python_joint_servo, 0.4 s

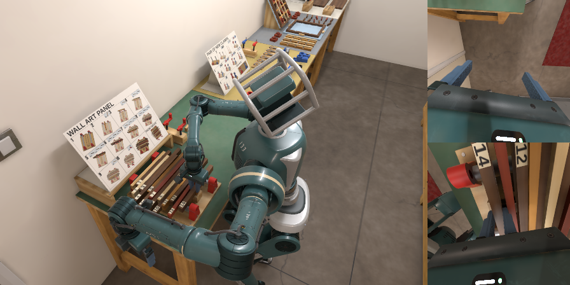R joints 88 2 -92 106 -93 89 29, 305 76 87, 0 0 -100, 97 -25 0, 18. L joints -2 118 3 104 117 -84 78, 369 449 229, 0 -1 -100, -90 43 0, 110. Torso joints 321. Base. Camera 54 796 1059, 17 -71 -68, -97 -23 1
right.servo_j([1.530, 0.033, -1.604, 1.853, -1.617, 1.553, 0.499])
right.gripper.move(0.018)
left.servo_j([-0.034, 2.052, 0.048, 1.816, 2.047, -1.466, 1.369])
left.gripper.move(0.110)
torso.move(0.321)
base.move(0.000, 0.000, 0.000)

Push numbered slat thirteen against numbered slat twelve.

right.servo_j([1.526, 0.041, -1.610, 1.861, -1.628, 1.547, 0.498])
right.gripper.move(0.001)
left.servo_j([-0.036, 2.053, 0.051, 1.814, 2.048, -1.466, 1.368])
